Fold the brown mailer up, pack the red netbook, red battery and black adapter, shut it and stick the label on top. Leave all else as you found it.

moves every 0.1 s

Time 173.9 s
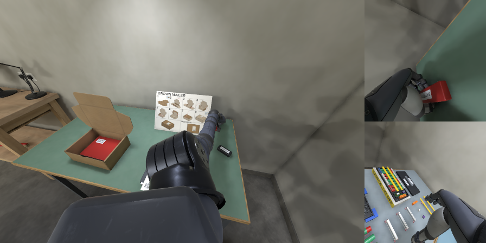C539 R598617151517598505595482525094t516492624i521600626m504602625r488603622l472602604e506555092 L572663443486585551403497478037t515484624i521435626m504429625r488438622l472436609e525607344 E583539

Lr500503500l500503500
Lm500508498
Li500518494
hold
hold
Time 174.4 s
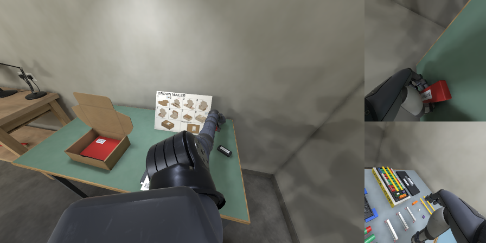C539 R598617151517598505595482525094t516492624i521600626m504602625r488603622l472602604e506555092 L572663443486585551403497478037t515485624i521436626m504431625r488440622l472439609e525607344 E583539

hold
hold
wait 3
L500494500
L500482500
L500466501
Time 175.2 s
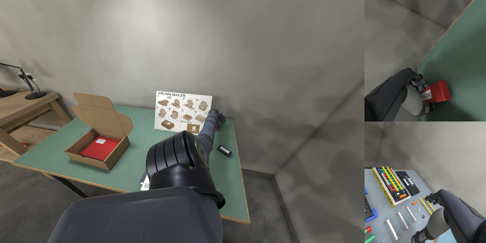C539 R598617151517598505595482525094t516492624i521600626m504602625r488603622l472602604e506555092 L572660443486585551403497478037t515485624i522436626m504431625r488440622l472439609e524608343 E583539

L500453500
L499447499e504498501
L499446500e505495503
L500459500e504494504
L500480500
